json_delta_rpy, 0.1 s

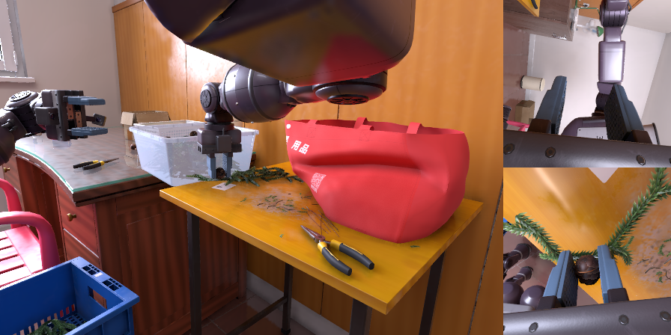R 764 -244 71, 0 0 -100, 38 -93 0, 25. L 622 -25 210, -35 -94 0, 1 0 100, 44. Camera 38 -335 266, 97 2 -24, 2 -100 2

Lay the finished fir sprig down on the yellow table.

{"right": {"position": {"x": 2.0, "y": -0.8, "z": -11.3}, "grip": 0.23}}
